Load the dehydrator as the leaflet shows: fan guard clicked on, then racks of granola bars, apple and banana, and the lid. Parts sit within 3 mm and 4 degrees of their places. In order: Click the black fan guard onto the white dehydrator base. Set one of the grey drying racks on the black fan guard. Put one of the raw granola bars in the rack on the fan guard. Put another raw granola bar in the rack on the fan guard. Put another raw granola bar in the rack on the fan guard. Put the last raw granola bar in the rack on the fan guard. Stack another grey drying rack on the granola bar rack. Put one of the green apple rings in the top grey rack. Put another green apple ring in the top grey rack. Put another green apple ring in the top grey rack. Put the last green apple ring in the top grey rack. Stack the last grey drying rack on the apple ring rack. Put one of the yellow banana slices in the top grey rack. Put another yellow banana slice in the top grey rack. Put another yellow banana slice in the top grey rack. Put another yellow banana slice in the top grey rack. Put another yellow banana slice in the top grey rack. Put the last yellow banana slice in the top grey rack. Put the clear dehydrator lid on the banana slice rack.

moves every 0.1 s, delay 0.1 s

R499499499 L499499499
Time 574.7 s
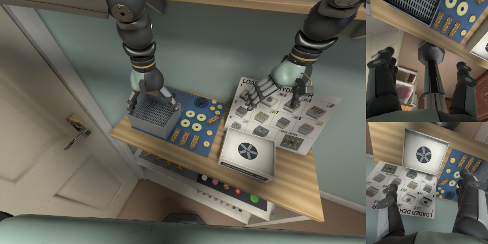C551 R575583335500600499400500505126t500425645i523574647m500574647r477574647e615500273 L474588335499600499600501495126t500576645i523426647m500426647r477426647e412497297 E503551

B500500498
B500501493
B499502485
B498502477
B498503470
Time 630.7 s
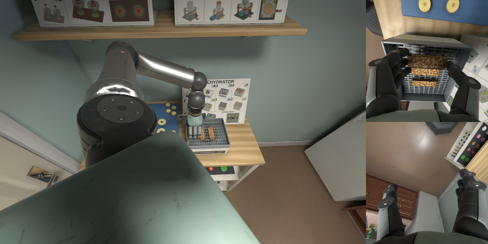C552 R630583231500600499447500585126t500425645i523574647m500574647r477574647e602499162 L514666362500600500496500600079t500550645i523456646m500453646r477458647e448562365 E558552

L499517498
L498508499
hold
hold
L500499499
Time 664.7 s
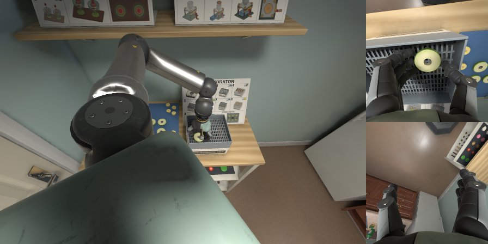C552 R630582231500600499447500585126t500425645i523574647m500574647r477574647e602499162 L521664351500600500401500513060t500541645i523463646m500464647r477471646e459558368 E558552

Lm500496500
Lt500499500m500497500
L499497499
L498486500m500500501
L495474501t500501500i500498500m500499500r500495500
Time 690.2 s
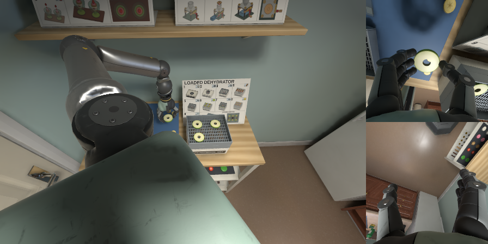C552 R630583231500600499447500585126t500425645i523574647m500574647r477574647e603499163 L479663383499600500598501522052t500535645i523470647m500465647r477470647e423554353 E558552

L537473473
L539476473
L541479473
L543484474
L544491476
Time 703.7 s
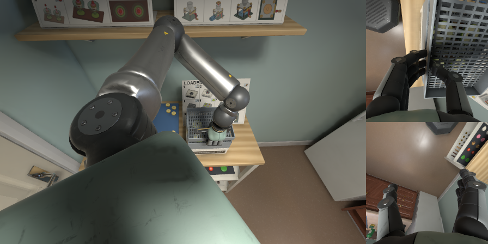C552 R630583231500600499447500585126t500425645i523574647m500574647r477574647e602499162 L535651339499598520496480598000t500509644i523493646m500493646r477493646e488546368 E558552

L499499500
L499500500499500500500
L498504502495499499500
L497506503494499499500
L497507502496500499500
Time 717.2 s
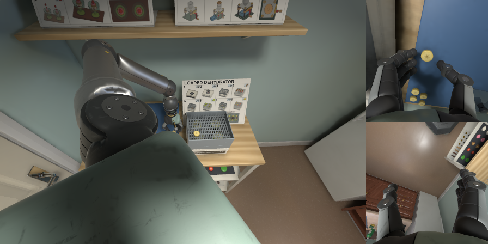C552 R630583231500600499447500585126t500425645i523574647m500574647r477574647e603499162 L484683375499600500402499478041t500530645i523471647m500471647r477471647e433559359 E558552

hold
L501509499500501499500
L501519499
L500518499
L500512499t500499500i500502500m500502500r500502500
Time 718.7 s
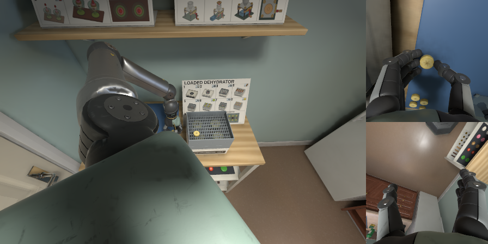C552 R630583231500600499447500585126t500425645i523574647m500574647r477574647e602499162 L484687375500600500402500479027t500523644i523481646m500478647r477481646e435561360 E558552

L499452498
L499450499
L500450499t500499500e483490489
Re501502502 L500449499e483494489
L502451497
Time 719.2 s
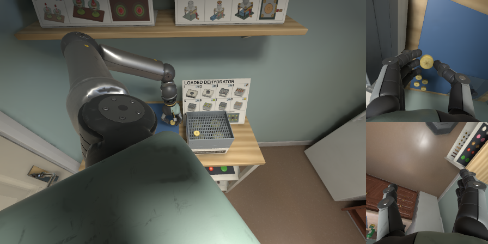C552 R630582231500600499447500585126t500425645i523574647m500574647r477574647e603499163 L484660375501600500402501479027t500522644i523481646m500478646r477481646e425552354 E558552

L511461486
L521472474m500503500
L531483468
L537490467
L540495470
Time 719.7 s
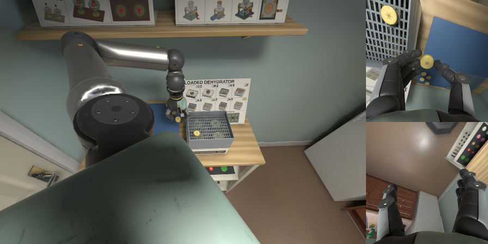C552 R630582231500600499447500585126t500425645i523574647m500574647r477574647e603499163 L495644365500600501402500479027t500523645i523481646m500479647r477481646e425552354 E558552

L542497474
L545500478
L546503483m500503499e553508519
L546507487e553503515
L544511492500500500500e552496512
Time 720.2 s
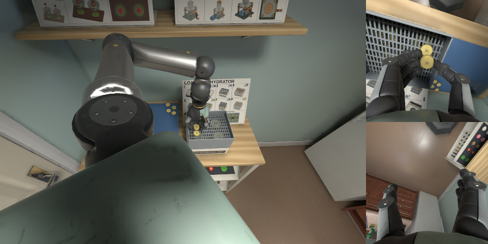C552 R630582231500600499447500585126t500425645i523574647m500574647r477574647e603499162 L519645353500600500402500479026t500523645i523481646m500479647r477481646e448557365 E558552

L535516496e543496507
L525516500e531500503
L513517499e522504501
L505515499e512506500
L501507500e505503500
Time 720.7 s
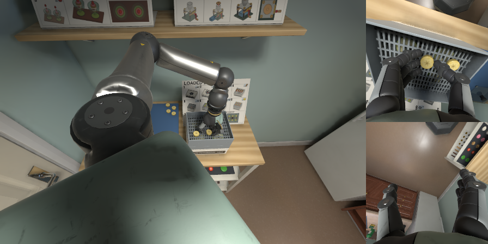C552 R630583231499600499447500585126t500425645i523574647m500574647r477574647e602499162 L533654352499600500402499479026t500523645i523481646m500479647r477481646e468557369 E558552

hold
hold
hold
L500500498500499500500m500502499
L500501498t500499500m500501500
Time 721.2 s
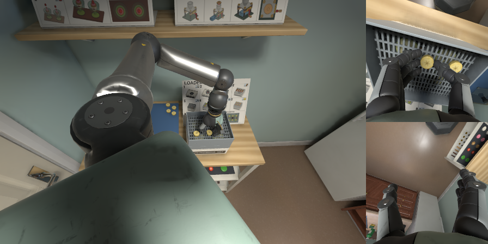C552 R630583231500600499447500585126t500425645i523574647m500574647r477574647e602499162 L534656353499600500402500479026t500523645i523481646m500479647r477481646e469557369 E558552

Lt500501500m500499500
Li500499500r500499500
Lt500502500i500498500m500499500r500498500
Li500498500m500499500r500498500
Lt500503500i500496500m500497500r500496500
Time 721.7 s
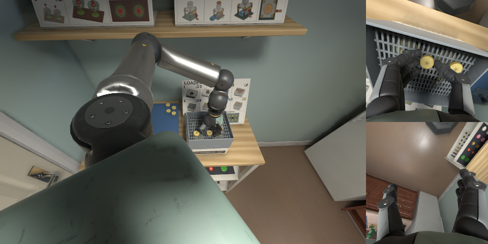C552 R630583231500600499447500585126t500425645i523574647m500574647r477574647e602499162 L534656352499600500402499478029t500524645i523480646m500477647r477480646e469558369 E558552

Lt500504500i500494500m500495500r500494500
Lr500494501
Li500496501
hold
L498498499t500501500
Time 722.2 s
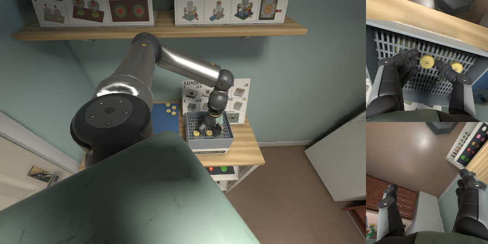C552 R630583231500600499447500585126t500425645i523574647m500574647r477574647e602499162 L534656352499600500402499478038t500528645i523474646m500473647r477474646e469558369 E558552

L496488498
L491477498500501500500t500502500i500499500m500499500r500498500
L476474499500506500500i500498500e476487499
L459477499500511500500r500498500
L451484500500515500500
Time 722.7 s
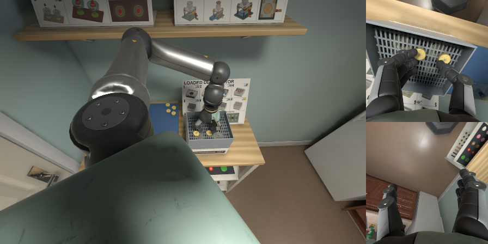C552 R630583231499600499447500585126t500425645i523574647m500574647r477574647e602499162 L526647352500600500401500484041t500530645i523472647m500472647r477472647e462554368 E558552

L447491503500517501500
L448496508500519501500
L450500512500520500500
L453507516500521500500
L456514521500522501500
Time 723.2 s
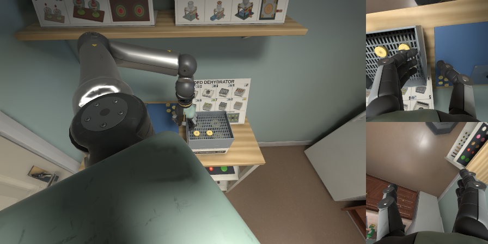C552 R630582231500600499447500585126t500425645i523574647m500574647r477574647e603499162 L500644356500600500402500519041t500530645i523471647m500472647r477471647e433554359 E558552

L462521526501522501500
L469526529501521500500
L474529532500521500500
L480530535500521500500e504503502
L486530538501520500500e512505507
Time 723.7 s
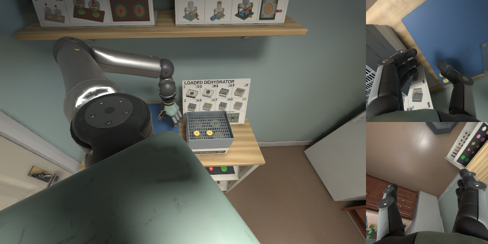C552 R630582231500600499447500585126t500425645i523574647m500574647r477574647e603499163 L482658372500600499418500557041t500530645i523471647m500472647r477471647e420554351 E558552

L491527540501519500500
L496524542501518500500
L500522543501518500500
L504517545501518500500
L507514546501517500500
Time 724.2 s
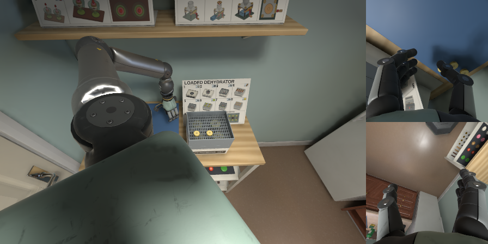C552 R630582231500600499447500585126t500425645i523574647m500574647r477574647e603499162 L479673396499600499442501582041t500530645i523471647m500472647r477471647e431556358 E558552

L509513543501515500500
L509512536501512500500
L507513525501507500500
L504514514501503500500
L501508505
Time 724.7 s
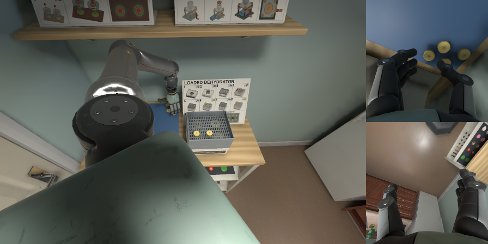C552 R630582231500600499447500585126t500425645i523574647m500574647r477574647e602499162 L482681415499600499461501592041t500530645i523471647m500472647r477471647e450562365 E558552

hold
hold
hold
L500509498
L499519498499500499500e515509502
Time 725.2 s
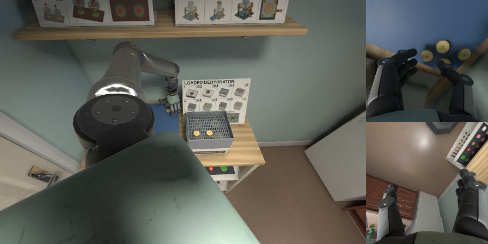C552 R630582231500600499447500585126t500425645i523574647m500574647r477574647e603499162 L483683417500600500462500592041t500530645i523471647m500472647r477471647e453563366 E558552

L500519498
L500512499t500498500i500502500m500503500r500502500
L499505499t500495500i500506500m500506500r500505500
L499500499t500492500i500509500m500509500r500509500
L499499498t500490500i500507500m500506500r500510500
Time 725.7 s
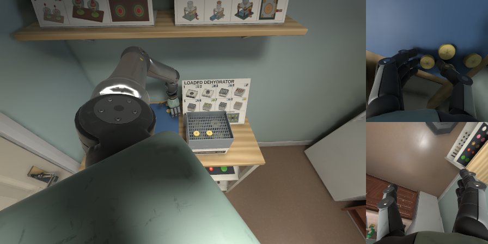C552 R630583231500600499447500585126t500425645i523574647m500574647r477574647e602499162 L483691416500600498462502592035t500528645i523474647m500475647r477474647e458567366 E558552

Lt500495500i500505500m500506500r500505500
Lt500499500i500501500m500502499r500500499
Lt500497498i500501499m500504498r500500499
L499498498t500495498i500501499m500505498
L497491493t500497499m500504499
